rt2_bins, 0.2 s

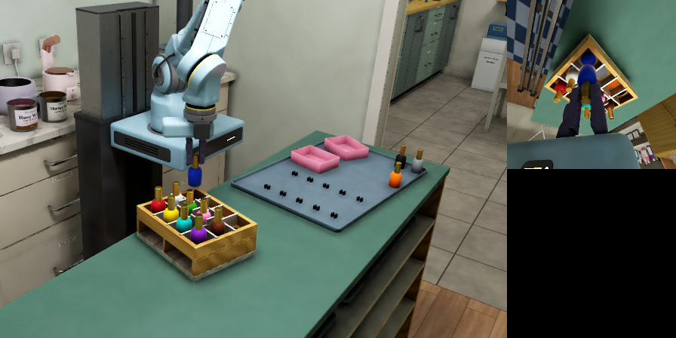R 441 -375 1049, 0 0 -100, 71 70 0, 14. Base. Camera 1105 -1252 1524, -47 78 -41, 84 54 7

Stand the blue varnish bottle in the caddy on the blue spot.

0 128 127 123 128 128 128 255 128 128 128
